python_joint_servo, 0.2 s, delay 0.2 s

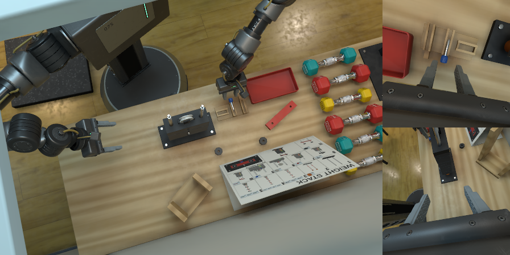R joints 134 77 -110 140 -55 22 -78, 389 -273 286, 26 58 -77, 91 -41 0, 72. L joints 107 25 -125 117 -52 -10 -27, 504 177 68, 21 -10 -97, -40 -92 0, 36. Torso joints 697. Base. Camera 675 -189 1311, -14 12 -98, 65 76 0
right.servo_j([2.342, 1.339, -1.917, 2.449, -0.954, 0.377, -1.362])
right.gripper.move(0.072)
left.servo_j([1.869, 0.443, -2.189, 2.045, -0.914, -0.182, -0.467])
left.gripper.move(0.036)
torso.move(0.697)
base.move(0.000, 0.000, 0.000)

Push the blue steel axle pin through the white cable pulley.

right.servo_j([2.340, 1.340, -1.919, 2.449, -0.954, 0.376, -1.364])
left.servo_j([1.817, 0.471, -2.158, 2.001, -0.929, -0.196, -0.551])
